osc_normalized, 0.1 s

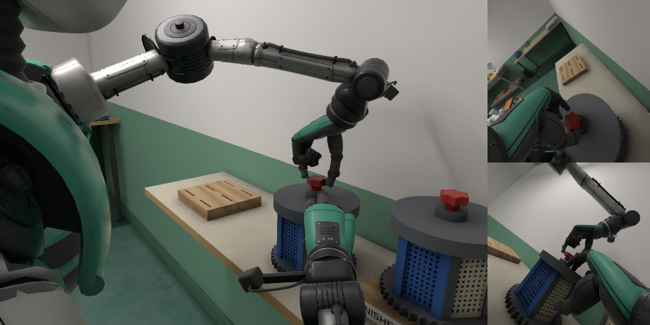R 502 25 119, 48 68 -55, 30 46 83, 70, tips 15 4 125, 23 89 126, 6 89 125, -10 40 66, -21 39 59. L 561 111 190, 0 1 -100, 29 -96 -1, 29, tips 15 -16 124, 15 -77 125, 7 -43 74, -10 -40 66, -21 -39 59. Base. Camera 153 -441 413, 39 88 -28, 91 -41 -1

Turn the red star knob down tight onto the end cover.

[0.000, 0.000, 0.000, 0.000, 0.000, 0.000, -0.15, 0.000, 0.000, 0.000, 0.000, 0.000, 0.000, 0.000, 0.000, 0.000, 0.000, 0.000, 0.000, 0.000, 0.000, 0.000, 0.000, 0.000, 0.000, 0.000, 0.000, 0.000, 0.67, 0.000, -0.031, 0.000, 0.000, 0.037, 0.000, 0.000, 0.000, 0.000, 0.000, 0.000, 0.000, 0.000, 0.000, 0.000, 0.000, 0.000, 0.000]
